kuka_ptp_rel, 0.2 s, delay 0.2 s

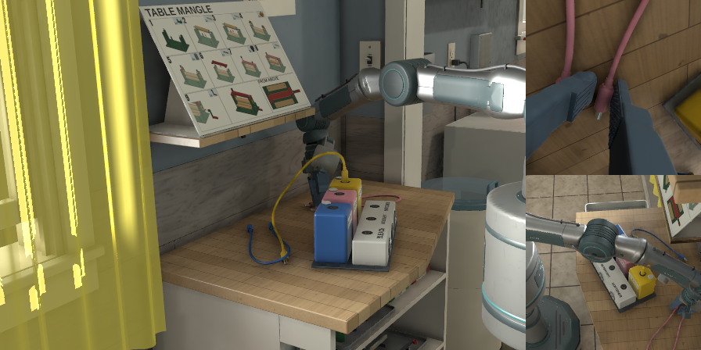R joints 19 81 34 5 80 -75, 695 -209 14, -23 18 -96, -77 57 29, 21. Torso joints 254. Base. Camera -259 1395 596, 57 -78 -25, -82 -58 -4

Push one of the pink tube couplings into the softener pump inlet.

PTP_REL {A1 0.00, A2 -0.04, A3 0.01, A4 -0.09, A5 -0.07, A6 0.01}
GRIP(7.8)
